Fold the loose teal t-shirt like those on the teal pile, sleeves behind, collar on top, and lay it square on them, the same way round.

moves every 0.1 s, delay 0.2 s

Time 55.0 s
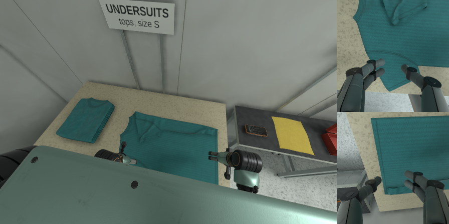C558 R567671280497597523402493518050t500466646i512533647m488533647e553622190 L446675278502598519598502480036t500527646i512474647m488474647e423604192 E512557

R494521473495500499500 L496517473497499501500
R494522473496500500500 L496516473497499501500t500503500i500497500m500497500
R495520475496500500500 L496515475497500501500
R496518478496500500500 L497513478497500501500t500503500i500497500m500497500
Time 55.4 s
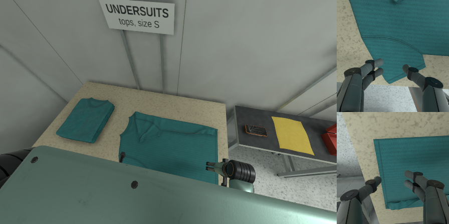C558 R565680269499599517402495519050t500466646i512533647m488533647e548617182 L444682266501599515598502481042t500530646i512471647m488471647e425597185 E512557

R496514483497500499500 L497511482
R497511486497500499500 L497509486498500500500t500503500i500497500m500497500
R498508490 L498507490
R498505494 L499504494499500501500
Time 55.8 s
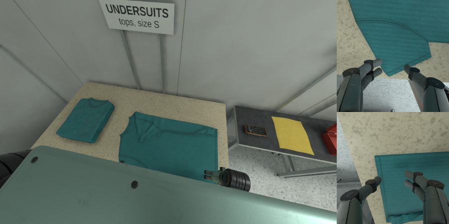C558 R563687260500599512402497519050t500466646i512533647m488533647e545614178 L442688257500599512598502481048t500533646i512468647m488468647e426594182 E512557

R499503497499500500500 L500501497
hold
hold
hold
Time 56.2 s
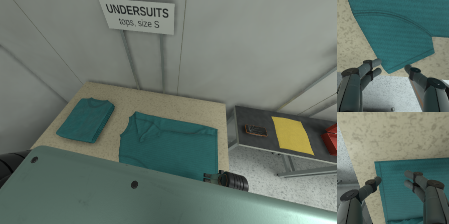C558 R562688259500599511402498519050t500466646i512533647m488533647e544613177 L442688256499599511598503481050t500534646i512467647m488467647e427593181 E512557

hold
hold
R501500502 L501500502
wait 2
L500500501
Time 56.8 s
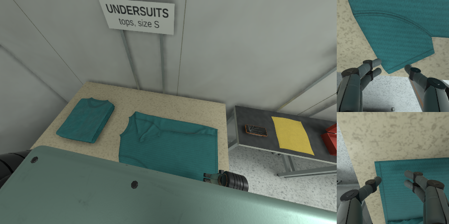C558 R563688259500599511402498519050t500466646i512533647m488533647e544614178 L442688256499599511598503481050t500534646i512467647m488467647e427593182 E512557

hold
hold
R501504499 L500504500
R502510498 L500510500
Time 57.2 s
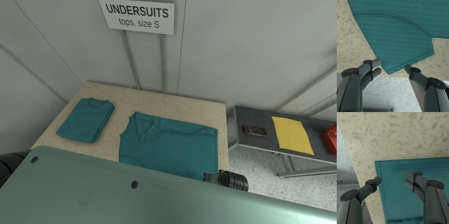C558 R563688259500599511402498519050t500466646i512533647m488533647e544614178 L442689257499599511598503481050t500534646i512467647m488467647e427594182 E512557

R502515496 L500514501
R502516496 L500516501
R502515496 L499514501
R502512497 L499512500
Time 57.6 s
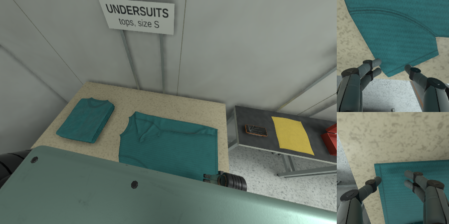C558 R563694257500599510402498519050t500466646i512533647m488533647e547614177 L442694257499599511598503481050t500534646i512467647m488467647e427596183 E512557

R502509498 L500509500
R501507500 L500507500
R500506501 L500506501
R500505501 L500505501
